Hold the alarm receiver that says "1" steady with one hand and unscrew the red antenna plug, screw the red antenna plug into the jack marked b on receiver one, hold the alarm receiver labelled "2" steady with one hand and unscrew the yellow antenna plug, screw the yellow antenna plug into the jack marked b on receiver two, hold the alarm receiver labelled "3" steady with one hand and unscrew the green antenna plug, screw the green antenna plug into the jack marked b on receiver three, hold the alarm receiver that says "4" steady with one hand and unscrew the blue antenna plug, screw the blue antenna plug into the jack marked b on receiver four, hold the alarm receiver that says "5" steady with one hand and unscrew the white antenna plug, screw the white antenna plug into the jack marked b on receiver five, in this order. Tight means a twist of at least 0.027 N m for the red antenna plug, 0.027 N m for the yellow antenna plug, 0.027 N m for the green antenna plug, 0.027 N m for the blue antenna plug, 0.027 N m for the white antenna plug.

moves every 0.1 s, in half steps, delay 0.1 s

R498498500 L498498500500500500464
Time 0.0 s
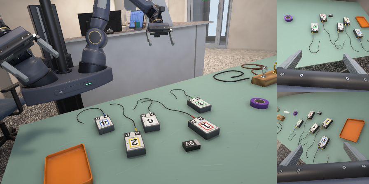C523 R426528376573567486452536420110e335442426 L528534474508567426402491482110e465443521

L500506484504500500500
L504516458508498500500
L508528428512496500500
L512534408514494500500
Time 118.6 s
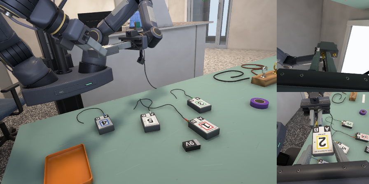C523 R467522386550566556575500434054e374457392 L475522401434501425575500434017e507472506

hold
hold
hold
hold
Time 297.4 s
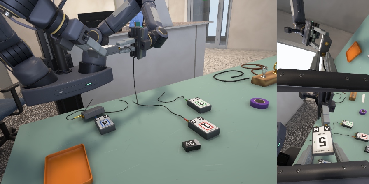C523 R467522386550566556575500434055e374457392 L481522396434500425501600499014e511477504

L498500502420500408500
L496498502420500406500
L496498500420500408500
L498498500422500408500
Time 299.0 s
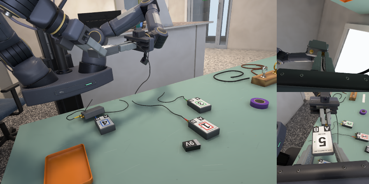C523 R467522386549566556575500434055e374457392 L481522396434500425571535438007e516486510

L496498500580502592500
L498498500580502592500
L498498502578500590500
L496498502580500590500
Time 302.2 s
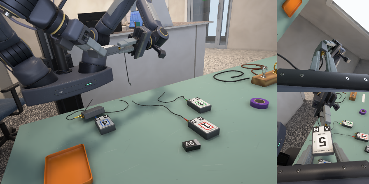C523 R467523386550566556575500434055e374457392 L481522397434500425532410472014e501465492

L498500502428500416500
L498500502420500408500
L498500502420500408500
L498498500418500406500
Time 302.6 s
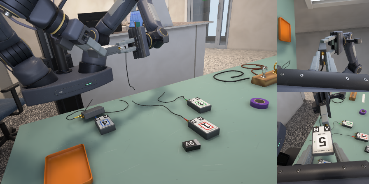C523 R467522386550566556575500434055e374457392 L481522396434500425470408526014e503467495

L498498500420500408500
L496498500420500408500
L498498502418500406500
L498498502420500406500
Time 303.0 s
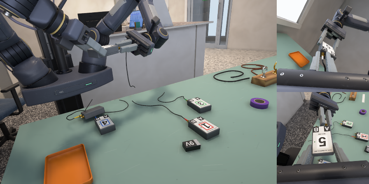C523 R467522386550566556575500434055e374457392 L481522396434500425427473563014e505469497

L498498502420500406500
L496498500420502408500
L498500500420502406500e518522516
L498500500418500406500
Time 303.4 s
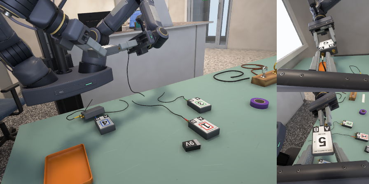C523 R467522386550566556575500434055e374457392 L481522396434500425440559554014e508472500

L498498502420500410500
L496498502420500408500
L498498500418500406500
L498498502420500406500
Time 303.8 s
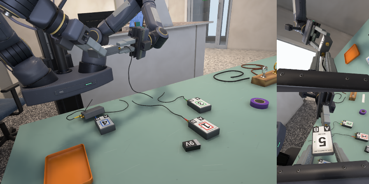C523 R467522386550566556575500434055e374457392 L481522396434500425497600503014e511477504

L498498502420500408500
L496498500420500408500
L498498500420500408500
L498498502420500408500
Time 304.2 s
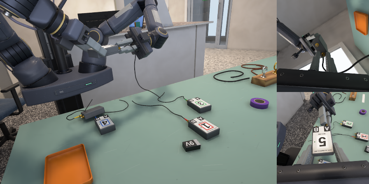C523 R467522386550566556575500434055e374457392 L481522396434500425556566450014e514483508

L498498502426500416500
L498498500438500428486
L498498500458500450500
L498500500482500478500
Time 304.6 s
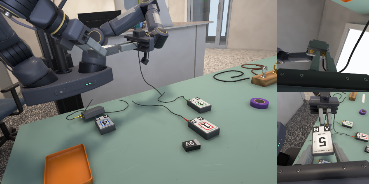C523 R467522386550566556575500434055e374457392 L481522396434500425575503434012e517490512

L496500502496500494500
hold
hold
hold
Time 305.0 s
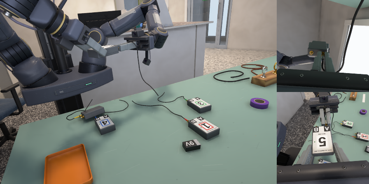C523 R467523386549566556575500434055e374457392 L481522396434500425575500434007e517490512

hold
hold
hold
hold
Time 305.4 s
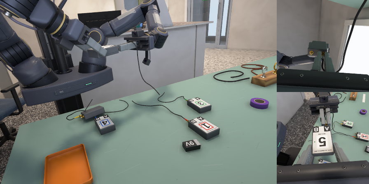C523 R467523386549566556575500434055e374457392 L481522396434500425575500434007e517490512

hold
L496500502532500538500
L496500502566500576500
L496498500580500592500
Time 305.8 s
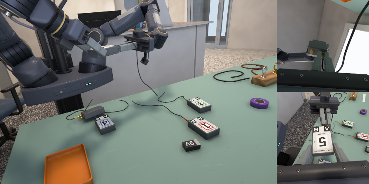C523 R467523386549567556575500434055e375457392 L481522396434500425571535438007e516487510

L496498500580502590500
L496498500580502592500
L496498502580500592500
L496498502580500592500
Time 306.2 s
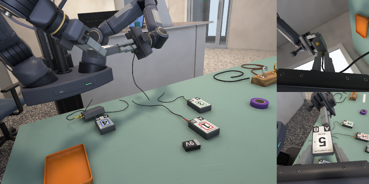C523 R467522386549566556575500434055e374457392 L481522396434500425524595479007e512479506

L494498502582500594500
L496498502580502592500
L496498502580502592500
L496498502580500592500
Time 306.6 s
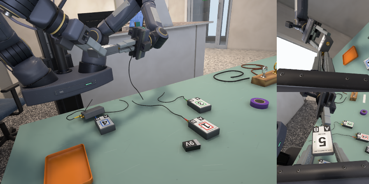C523 R467522386549566557575500434055e374457392 L481522396434500425459584536007e509474502

L494498502580500592500
L496498502580500594500
L496498500580502594500
L496498502580502592500
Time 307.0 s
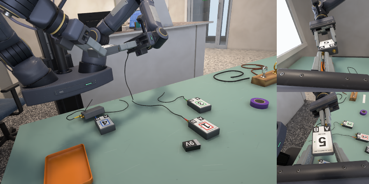C523 R467522386550566556575500434055e374457392 L481522396434500425425510566007e506470498

L496498502580500592500
L496496502580500592500
L498498502582500594500
L498498502582500594500
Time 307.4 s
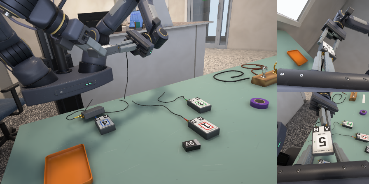C523 R467522386550566556575500434055e374457392 L481522396434500425447429546007e504468495

L498498502580500592500
L498498502580500592500
L500498502578500590500
L500498502572500582500
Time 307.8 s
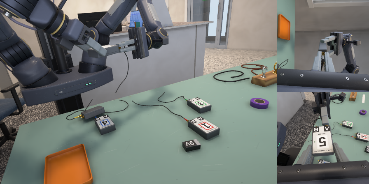C523 R467522386550566556575500434055e374457392 L481522397434500425509401493007e502466493

L500498502556500564500
L500498504534500538500
hold
L498500502
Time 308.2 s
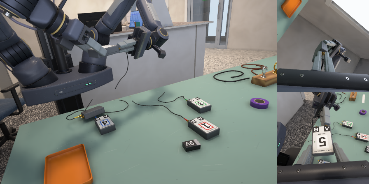C523 R467522386550566556575500434055e374457392 L481522397434500425538414467007e501465492

hold
hold
L500498502500500500510
L500498504500500500507
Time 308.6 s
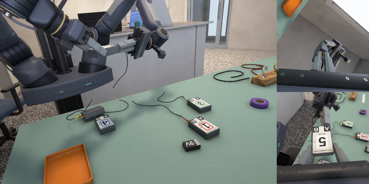C523 R467523386550566556575500434055e374457392 L481522396434500425538414467007e501465492

hold
hold
L498500500494500494500
L498500500468500462500
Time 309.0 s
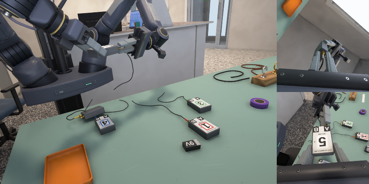C523 R467522386550566556575500434055e374457392 L481522397434500425537413468014e501465492

L498498500438500428500
L496498502422500410500
L496498502420500408500e512514514
L498498500418500406500
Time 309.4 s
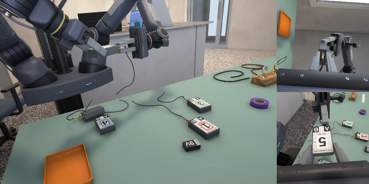C523 R467523386550566556575500434055e374457392 L481522397434500425480403517014e503467494

L498498500420500406500
L498498502420500406500
L498498502420500408500
L498500500418500406500
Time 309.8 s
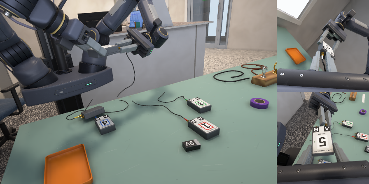C523 R467522386550566556575500434055e374457392 L481522397434500425431461560014e504469497

L496500500420500408500
L496498502422502408500
L498498502422500408500
L498498500420500408500
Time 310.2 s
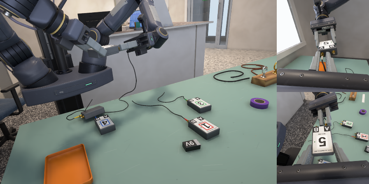C523 R467522386550566556575500434055e374457392 L481522397434501425434547558014e507471499

L498498500420502408500e518524516
L498498500420502408500
L498498502418500406500
L498498502418500408500
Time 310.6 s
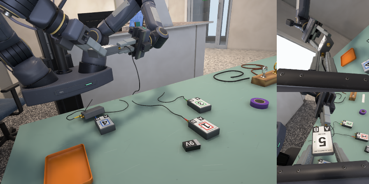C523 R467522386550566556575500434055e374457392 L481522396434500425486598513014e510475503

L498498502418500406500
L498500500420500406500
L496498500418500406500
L496498502420500408500
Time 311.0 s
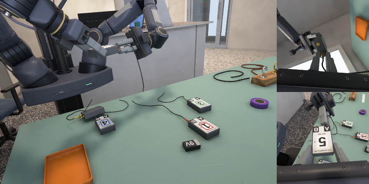C523 R467522386550566556575500434055e374457392 L481522396434500425550575456014e513481507

L498498502422500410500
L498498500430500418500
L498498500444500436486
L498498502466500462500
